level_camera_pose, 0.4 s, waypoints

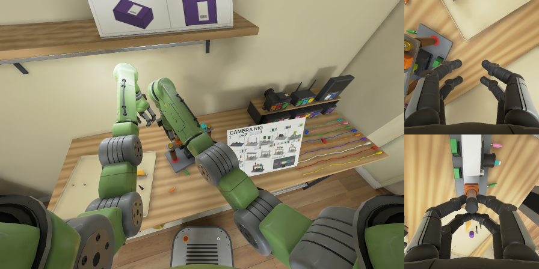R -138 549 418, 0 100 -2, 56 -2 -83, 12, tips 18 -14 145, 18 15 145, -18 5 142, -18 -4 142. L -293 542 511, -1 100 -1, -89 0 45, 36, tips 19 26 147, 18 -26 147, -18 -25 146, -18 26 147. Base. Head 0 52. Camera 1621, 0 79 61, 100 0 0
R466637354500600498556498417012t500500500i500500500m500500500r500500500 L427635378499600499411500545036t500500500i500500500m500500500r500500500 B500500500 E500500

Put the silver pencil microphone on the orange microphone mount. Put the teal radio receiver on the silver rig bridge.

R466638354500600498556498417013t500498500i500501500m500501500r500499500 L427636378i500501500
